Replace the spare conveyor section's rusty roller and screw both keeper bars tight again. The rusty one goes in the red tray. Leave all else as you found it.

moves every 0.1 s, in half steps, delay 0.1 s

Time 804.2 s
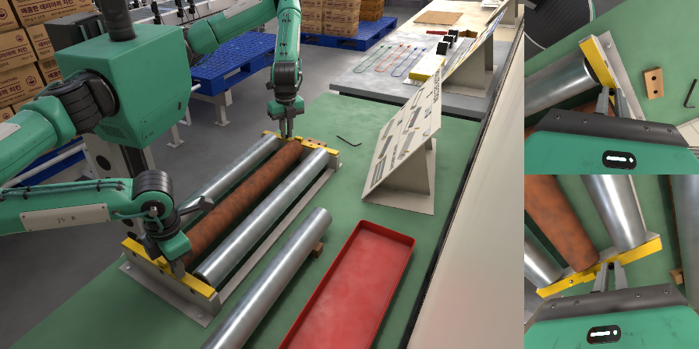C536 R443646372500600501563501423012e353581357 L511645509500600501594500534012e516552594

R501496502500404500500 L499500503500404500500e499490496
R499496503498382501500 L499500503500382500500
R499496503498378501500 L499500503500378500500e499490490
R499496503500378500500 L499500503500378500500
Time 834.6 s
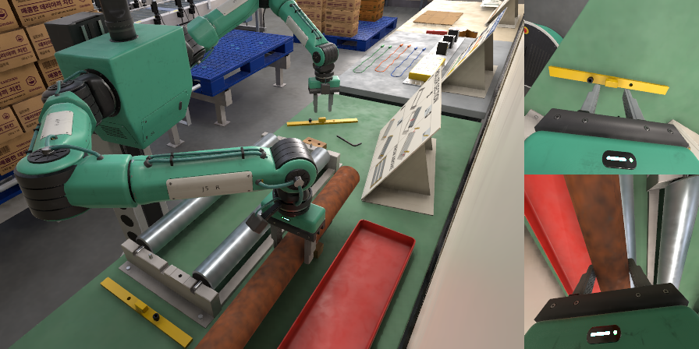C536 R506632367500600501418499557060e412573363 L549651564500600500600500500043e498551629

R538490408e552508527
R537494411e560512532
R539498410e572516543
R531518426e577520545
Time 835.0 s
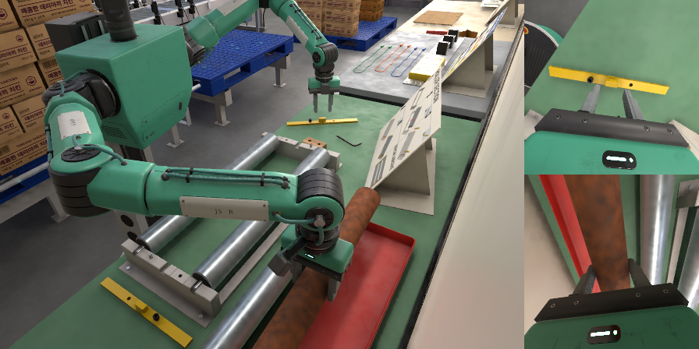C536 R514634347500600501417499556060e421575367 L549651564500600500600500500043e498551629

R523542445e571528545
R513548470497502499500e550534533
R503536490e533530520
R499514503e522520514
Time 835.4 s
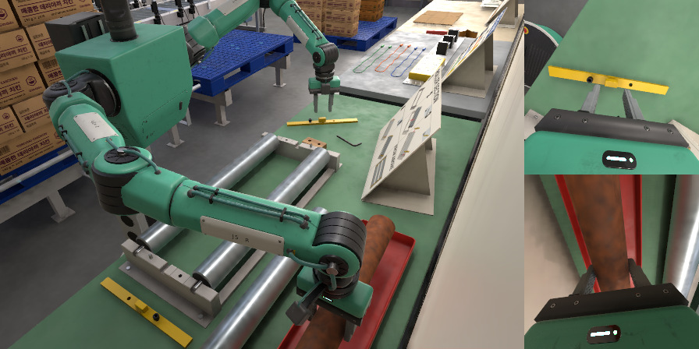C536 R518644336500600501417500556060e433581374 L549651563500600500600500500043e498551629

Re516504509
hold
hold
hold
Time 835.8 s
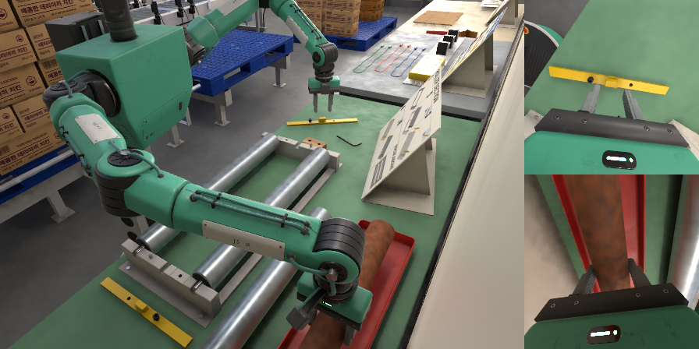C536 R519647336500600500418500557060e433583375 L549651564500600500600500500043e498551629

hold
L497498503
R494482508
hold
hold
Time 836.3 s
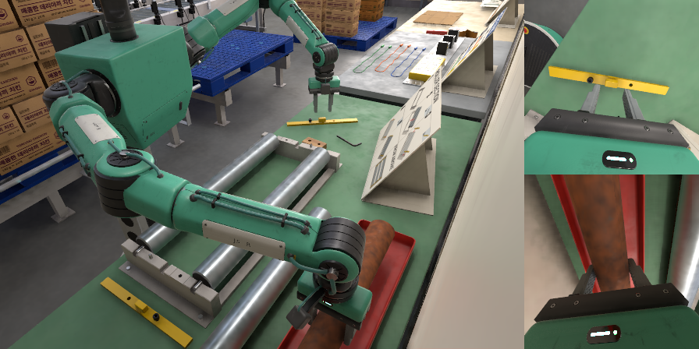C536 R518646336500600500418500557060e433583375 L549651564500600500600500500043e498551629

hold
hold
R498498505
R498510505
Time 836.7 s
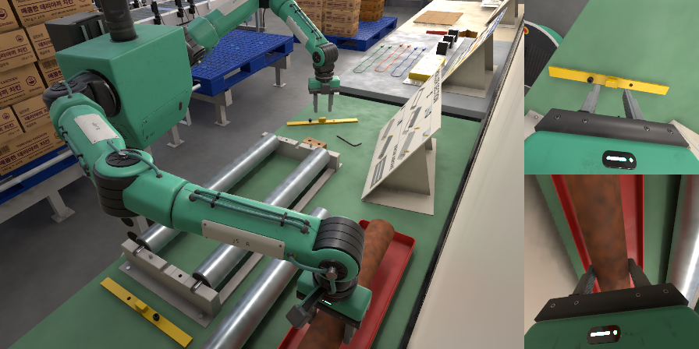C536 R518646336500600500418500557060e433583374 L549651564500600500600500500043e498551629

R495526504
R495534504
R495528504
R497516503
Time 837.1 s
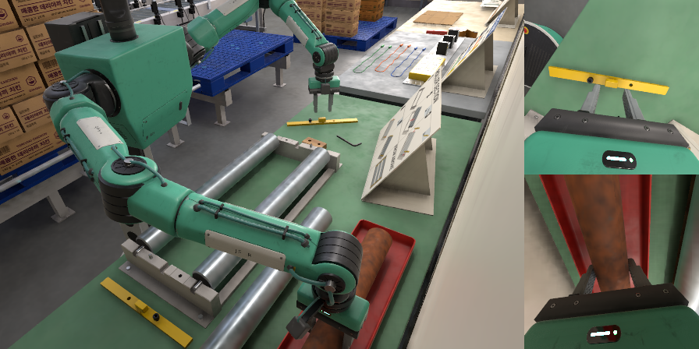C536 R518655337500600500418500557060e433587375 L549651564500600500600500500043e498551629

R497504503
R495502504
R495504504
hold
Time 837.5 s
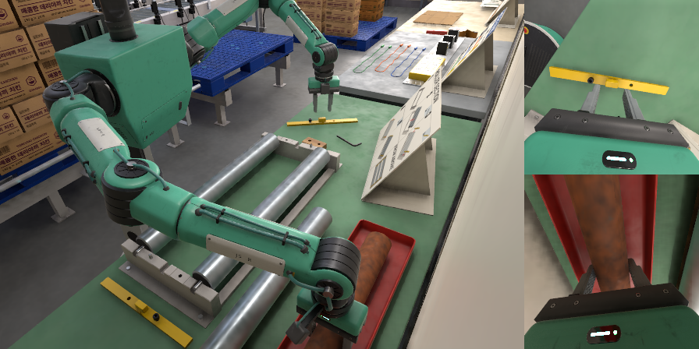C536 R519657336501600500418501557060e434589375 L549651564500600500600500500043e498551629

hold
R495514504501500502514
hold
hold
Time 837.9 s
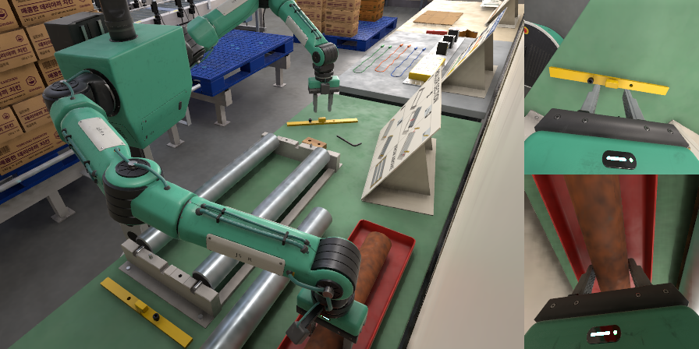C536 R518658337501600500417501556072e434590376 L549651564500600500600500500043e498551629

hold
R496490501
R496476501
R496456501e507478502
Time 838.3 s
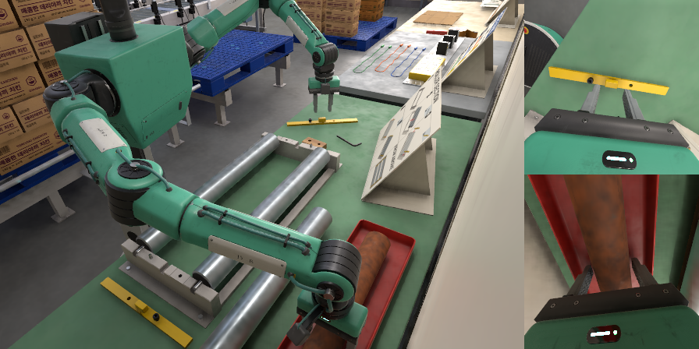C536 R519658337500600500417500557074e435590376 L549651564500600500600500500043e498551629

R496434501e504462501
R486422507500500500510
R469424519
R445438536
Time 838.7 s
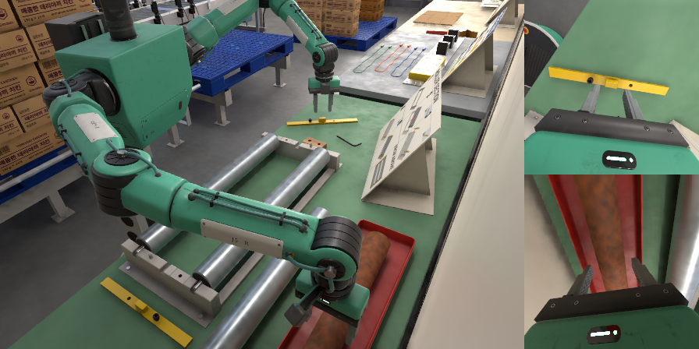C536 R517645338500600500417500557083e432583374 L549651564500600500600500500043e498551629

R423454552
R408466564e394478450
R403472568e401478460
R409484566
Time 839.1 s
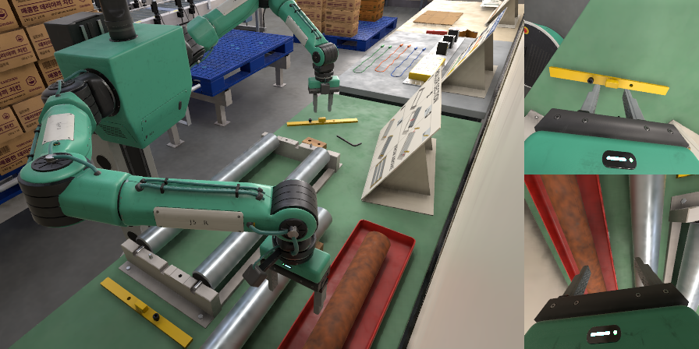C536 R501636349501600500417501556084e412576363 L549651564500600500600500500043e498551629

R422504555
R444522539
R473532520
R492528507
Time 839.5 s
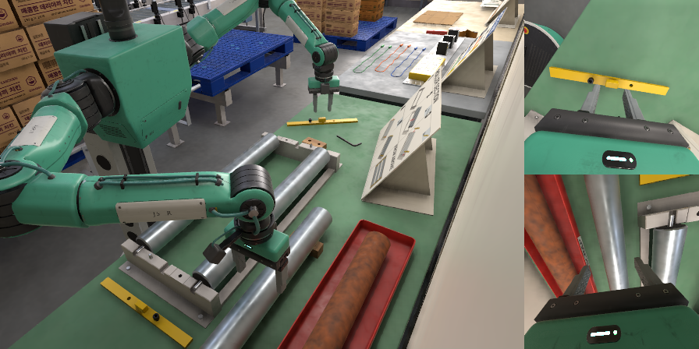C536 R487638359501600500417501556084e395576357 L549651564500600500600500500043e498551629

hold
R498500501500502500500
hold
hold
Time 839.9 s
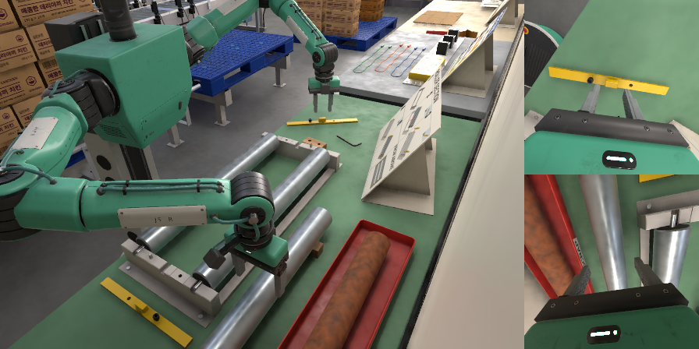C536 R487641359500600500418500557084e395577357 L549651564500600500600500500043e498551629

R496512499
R493528498
R491544499500502500500
R494552500e509516501
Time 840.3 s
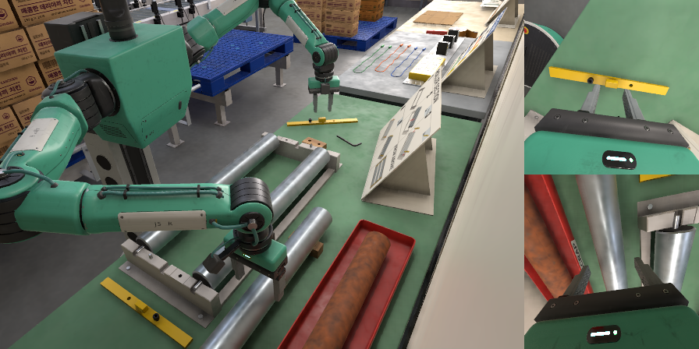C536 R487645359500600500418500557084e395578357 L549651564500600500600500500043e498551629

R498548501e511510502
R498536501
R498518501
hold
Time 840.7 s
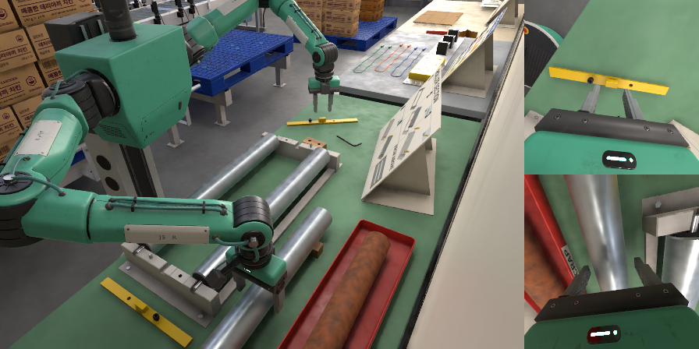C536 R486654359500600500419500558084e395581357 L549651564500600500600500500043e498551629

hold
R498498501500500500460
R498498501500500500460
R498498501500500500460
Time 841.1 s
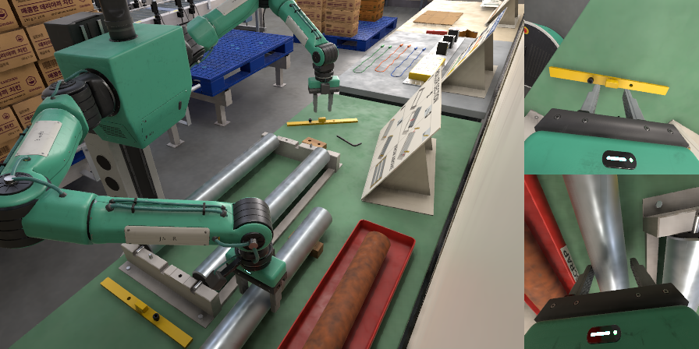C536 R486655359500600500419500558060e395581357 L549651564500600500600500500043e498551629

R497498503500500500490
R498496501500500500490
R498484501500500500490
R497468503
R498444505
R500426511
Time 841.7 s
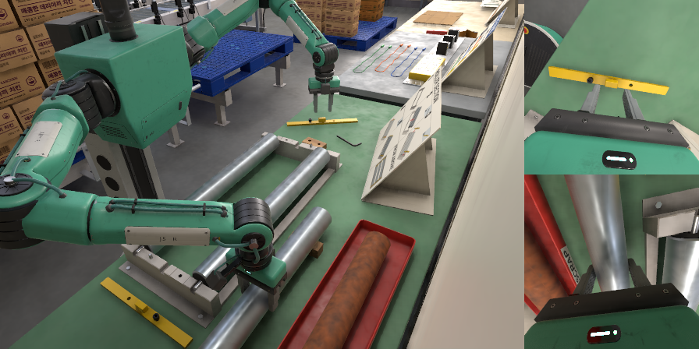C536 R486654359499600500419499558059e395581357 L549651564500600500600500500043e498551629

R496416525
R495424540
R493440564499498498500e501476502
R489456589e505482502
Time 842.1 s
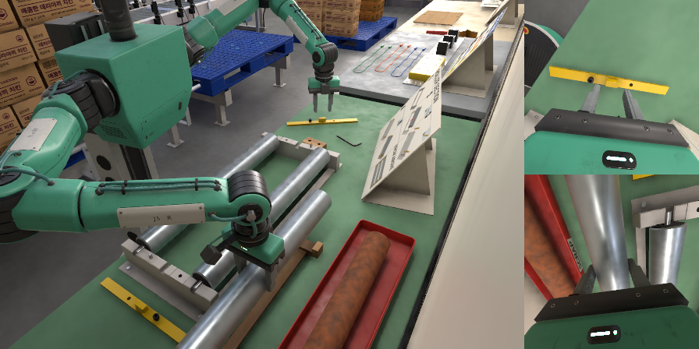C536 R486641363500600500419500559059e393577357 L549651564500600500600500500043e498551629

R487462602e510488503
R486464605e517486505
R486466605e523486507
R486466605e526484508
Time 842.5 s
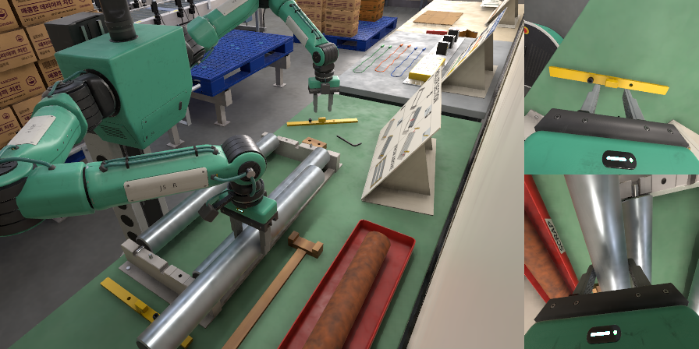C536 R484635382500600499419500559059e394574357 L549651564500600500600500500043e498551629

R487466604e533486510
R487468602e538486512
R486468605e543484515
R486468605e549480519
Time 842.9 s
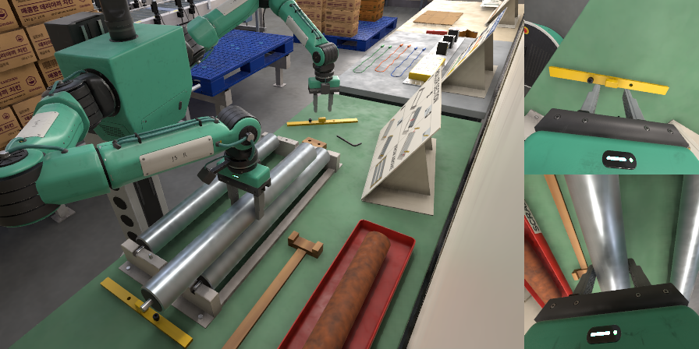C536 R481630403500600499419500559059e400571359 L549651564500600500600500500043e498551629

R487468604e552480520
R486470605e555480523
R484482601502494499500e559484528
R486498594e559492528
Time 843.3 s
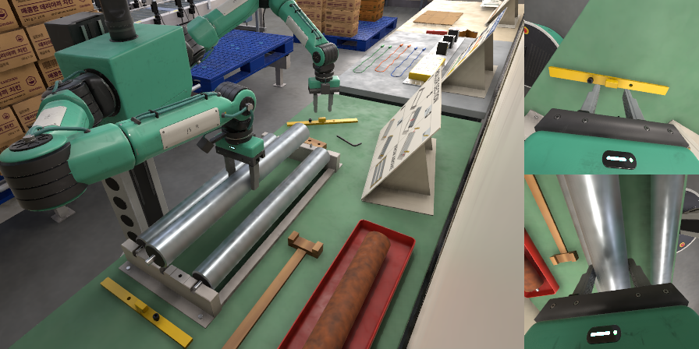C536 R479626425500600499419500559059e410567363 L549651564500600500600500500043e498551629

R491532565e548512521
R495560535e534528513
R495562510e519532506
R496538501e509524501
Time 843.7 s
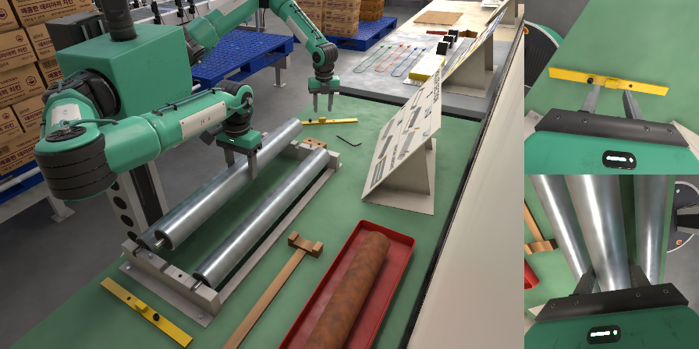C536 R477634439500600500418500557059e420569367 L549651564500600500600500500043e498551629

R496512499e505510502
Re503498503
hold
hold
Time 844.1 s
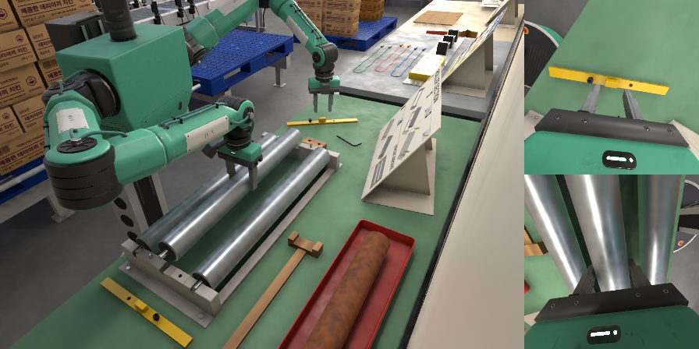C536 R477641439500600500418500557059e421572367 L549651564500600500600500500043e498551629

hold
hold
R497490499
R499490496
hold
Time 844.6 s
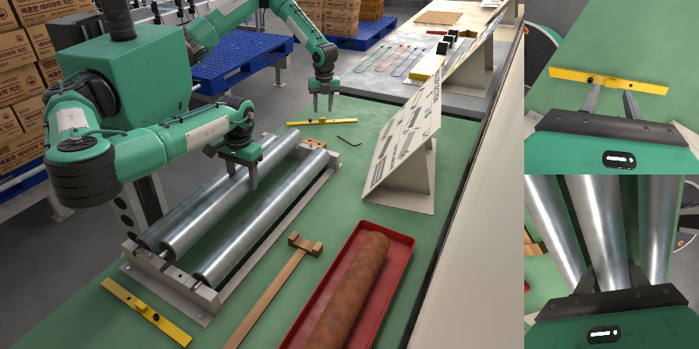C536 R477641439500600500418500557059e421572367 L549651564500600500600500500043e498551629

hold
hold
R495496504500502500500
R496506508500504500500
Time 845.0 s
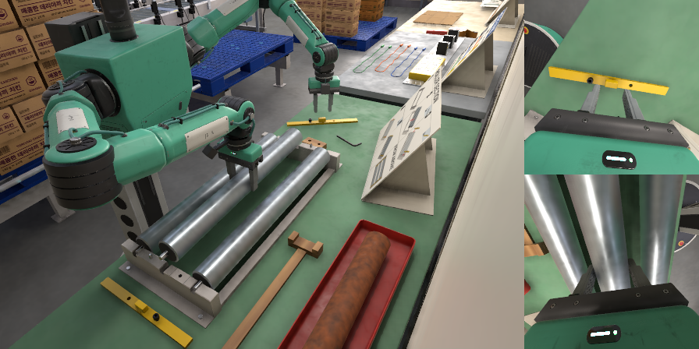C536 R477641439500600500418500557059e421572367 L549651564500600500600500500043e498551629

R498518505
R499522503
R496518501
R496510501
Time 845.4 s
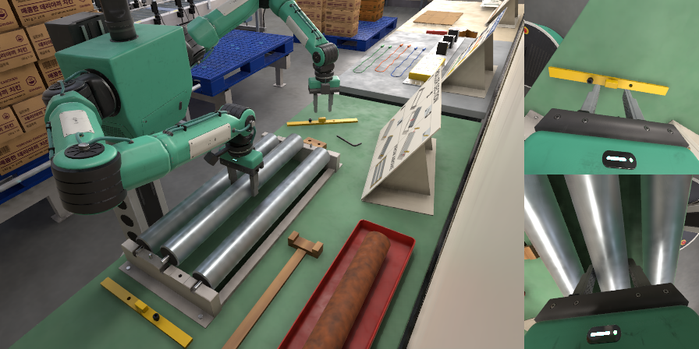C536 R477647440500600500419500558059e422575368 L549651564500600500600500500043e498551629

R496508501
R496508501
R497506499
R496508499
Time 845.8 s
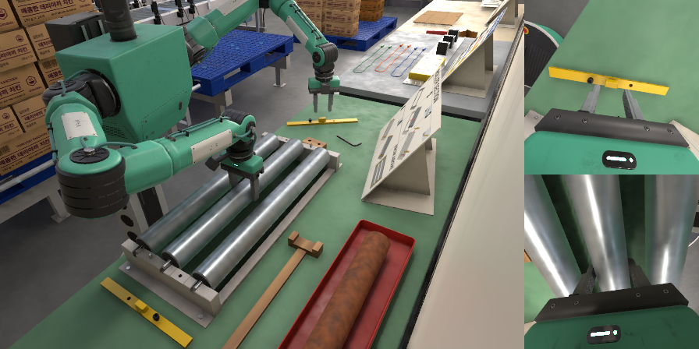C536 R478651440500600500419500558059e423578368 L549651564500600500600500500043e498551629

R496502501e503498501
hold
hold
hold
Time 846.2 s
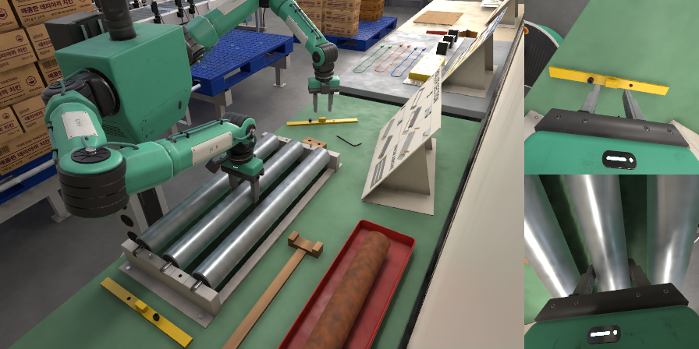C536 R477652440500600500419500558059e423578368 L549651564500600500600500500043e498551629

L498508501
L498520501
L500532500
L499538498
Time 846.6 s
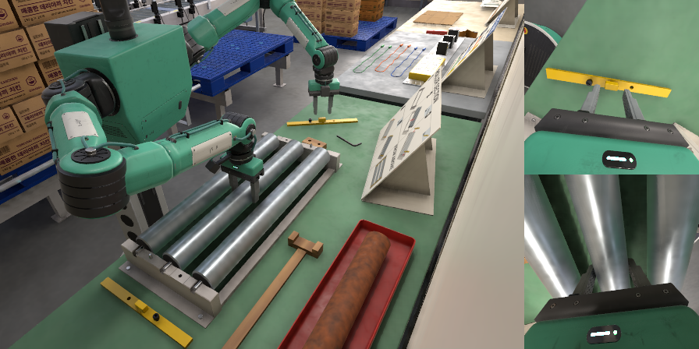C536 R477652440500600500419500558059e423578368 L549654564500600500600500500043e499551628

L497536499
L496526499
L498512501499500498500
R496506501500500500517 L498502501499500498460
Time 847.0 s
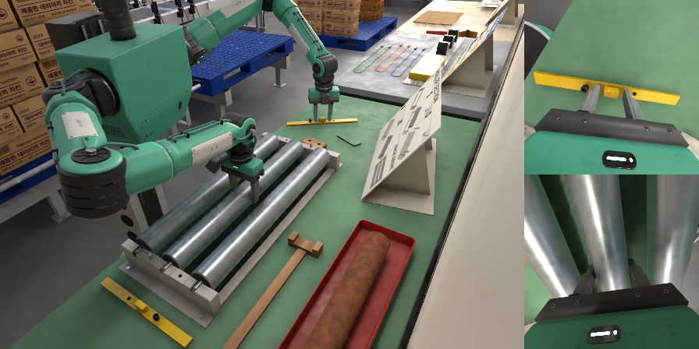C536 R477652440500600500419500558059e423578368 L549661564500600500600500500043e502554625

L496498499499500498460
R496504499 L497498499500500500469
hold
R497496499 L497494499
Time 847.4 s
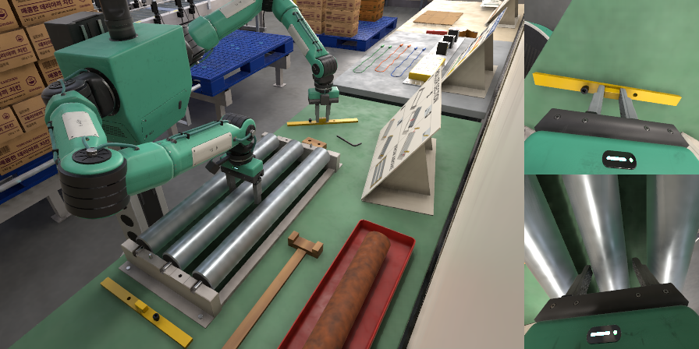C536 R477653440500600500419500558076e423578368 L549662564500600500600500500027e502554625

R497482499 L497482499
R497462499 L497462499
R496436499 L493436492502502499500e486484509
R494418494500500500468 L486418479501506497500
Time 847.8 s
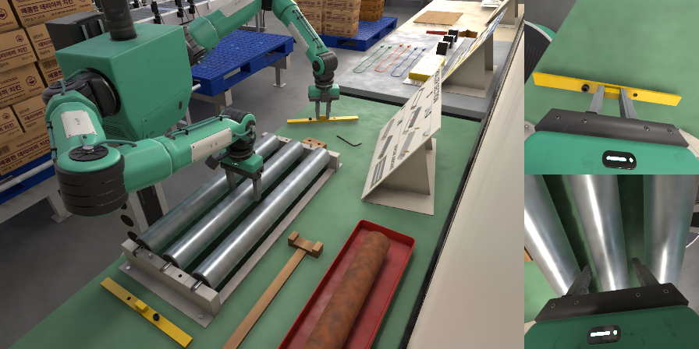C536 R477648440500600500419500558076e422577368 L549657564500600500600500500027e501553626

R481418477 L475426454500514500500
R465432455e440468474 L464446428500520500500
R446464424e409484464 L459468413500524500500
R432492401 L456476410500524500500
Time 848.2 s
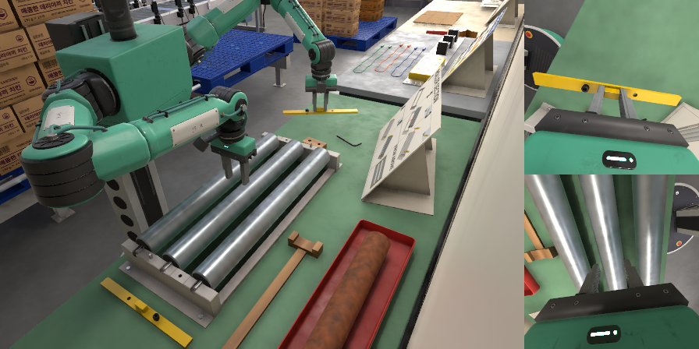C536 R473633434500600500419500558044e415569365 L544645553501600500599500489027e500547624

R423504394 L454480410500526500500
R423508394 L454478410500526500500
R423508394 L455480412500526500500
R423508395e361518491 L456480411500524500500
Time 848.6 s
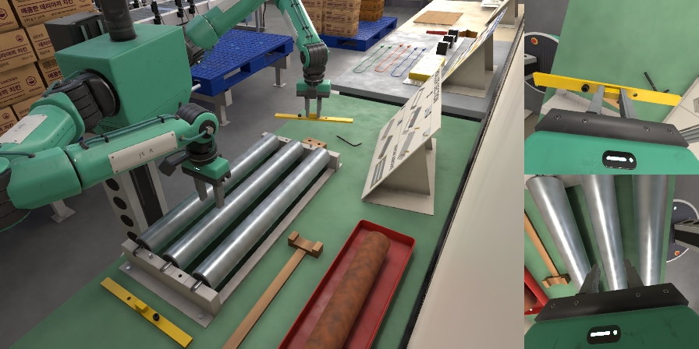C536 R457634411500600501419500558044e387573356 L535641534500600501596500471027e505541611

R423508395 L456482411498526501500
R423508395 L456480411498526501500
R423508394498500501500 L458480415498524501500e520490425
R425508393 L459482419500522500500e518494430
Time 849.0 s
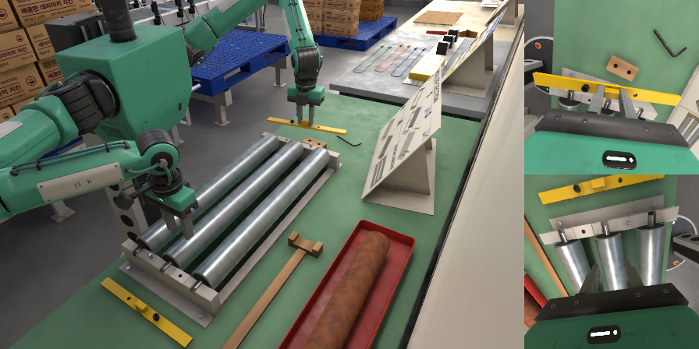C536 R441636389500600501419500558044e357578356 L526638515500600500589500453027e509537596

R425508395 L468486439499518498500e517510452
R427514400 L478490461500512500500e517526477
R441536421 L490492484498506501500e511520494
R460558446
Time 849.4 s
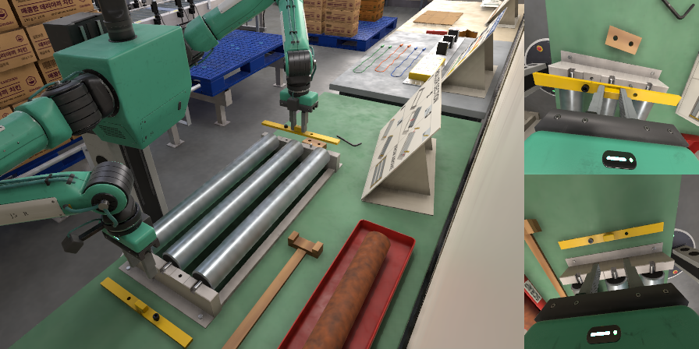C536 R425639367500600501418500558044e335584362 L520636503500600501583500444027e513538586

R479560471
R493544492
R498522501
R499506503
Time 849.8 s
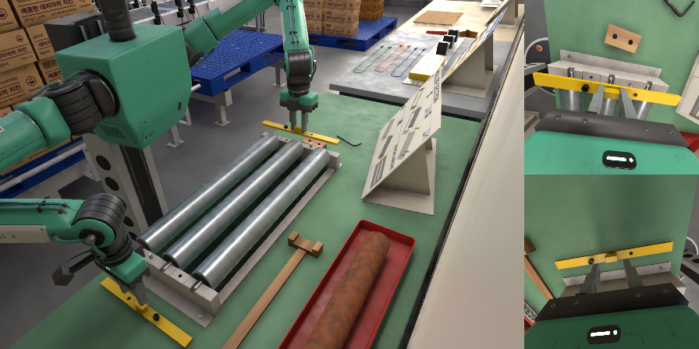C536 R422651362500600500418500558044e329585365 L521636503500600500582500443027e513539586

hold
hold
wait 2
R501496504 L499496504
R502496506 L500496506
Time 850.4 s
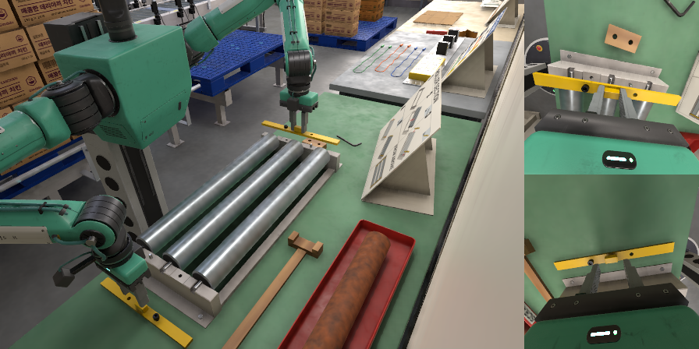C536 R422651362500600500419500558044e329585365 L521636503500600500582500443027e513539586

hold
hold
hold
R499508503 L498510501
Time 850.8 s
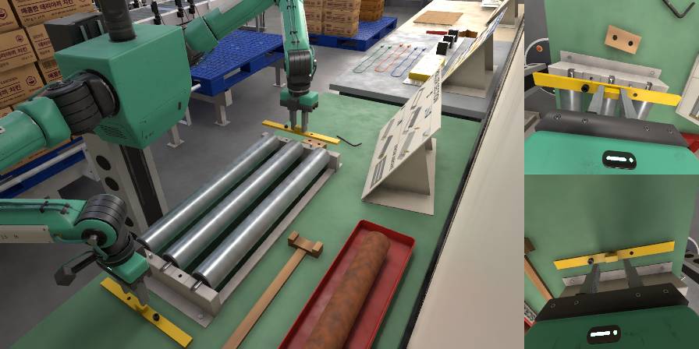C536 R422651362500600500418500558044e330585365 L521636503500600500582500443027e513539586

R499520503 L496524501499500503500
R499532504 L497530503
R499538504 L499526503499498503500e512524492
R499536503 L497520503e511520494
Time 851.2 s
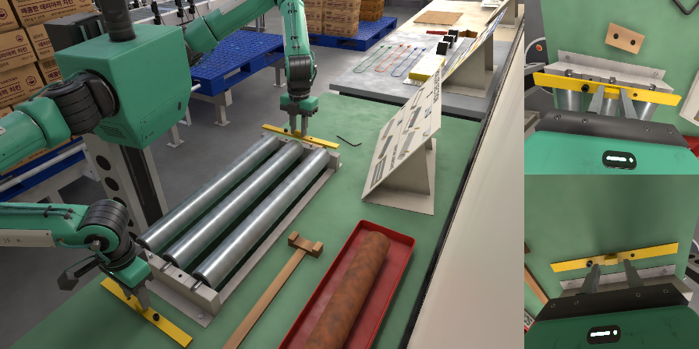C536 R422655362500600500419500558044e330585364 L521641503499600499582500443027e514541585

R499526503 L497516503e509518495
R499512503 L499514503e506514494
L499512503500500500500e506514494
L499506503
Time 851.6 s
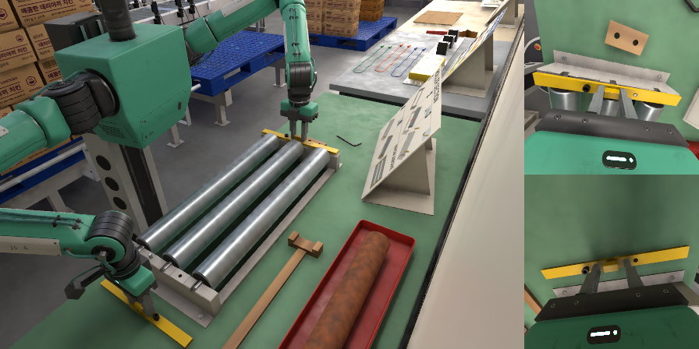C536 R422661362500600500419500558044e332585364 L520645503499600499583501444027e516545584

hold
hold
R499498503500500500460
R499498503500500500460
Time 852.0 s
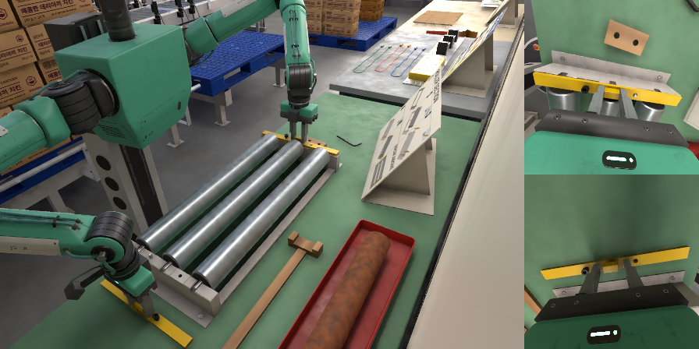C536 R422661362500600500419500558044e332585364 L520646503499600499583500444027e516545584

R499498503500500500460
R499498503498500501490
R499488503498500501490
R499472503500500500490
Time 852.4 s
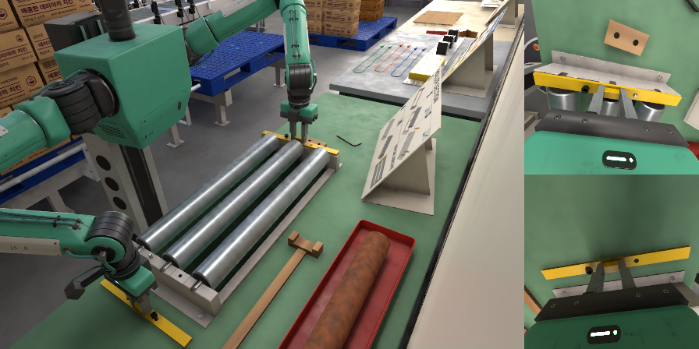C536 R422661362500600500419500558028e332585364 L520646503499600499583500444027e516545584

R504446505
R508420512
R514402521
R516398528
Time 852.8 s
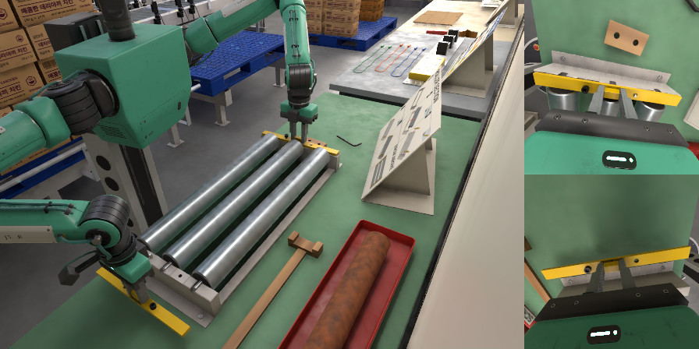C536 R423650364500600500419500558028e331584364 L520646503499600500583500444027e516545584

R528418543
R543452563
R546478566
R536490555
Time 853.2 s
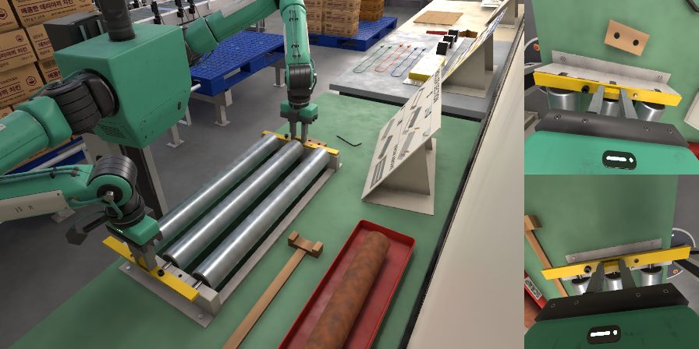C536 R430636373500600500419500558028e337583362 L520646503499600500583500444027e516545584

R520494533
R507496514
hold
R499496503
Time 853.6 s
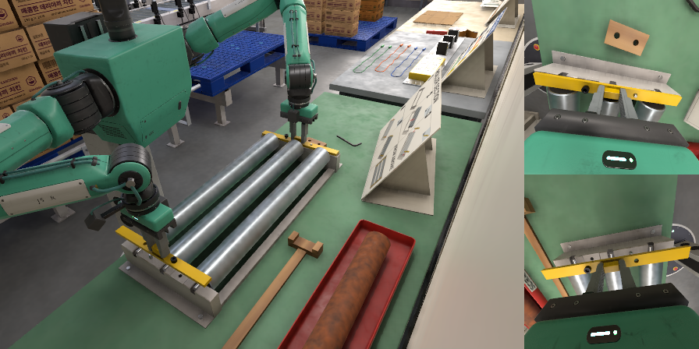C536 R434636379500600500419500558028e343581359 L520646503499600500583500444027e516545584

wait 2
R501508502
R503522501498498501500
R503528503
R501524504
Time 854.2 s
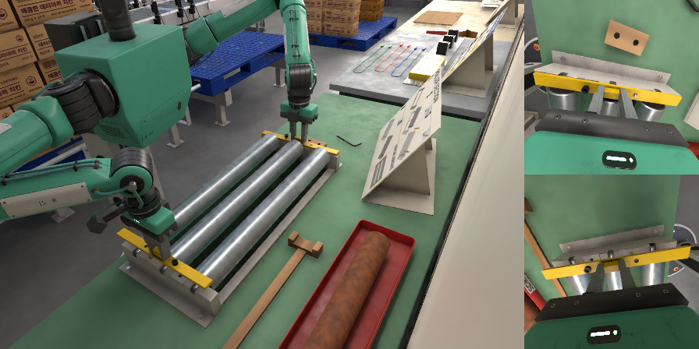C536 R434639379500600500418500558028e344582359 L520646503499600500583500444027e516545584

R499520503
R499516503
R499512503
R499510503
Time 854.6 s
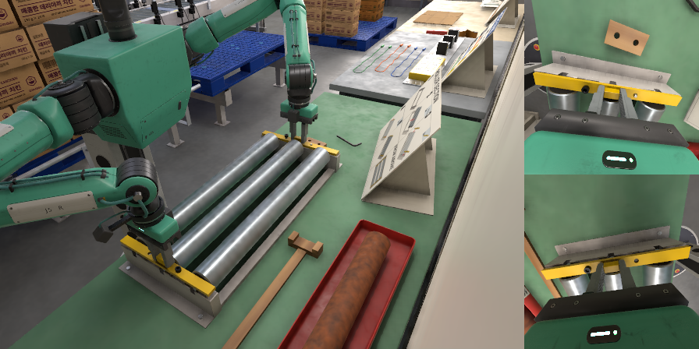C536 R434644379499600499418500557028e345582359 L520646503499600500583500444027e516545584

R499504503
hold
hold
R499502503501500502516 L499502503500500500516
hold
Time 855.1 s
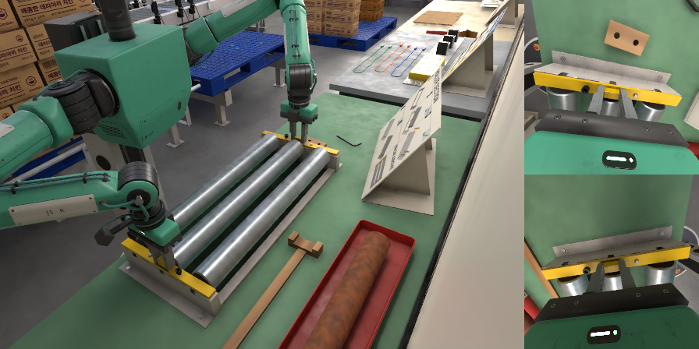C536 R434646379500600499418500557028e345583359 L520646503499600500583500444027e516545584

hold
hold
hold
hold
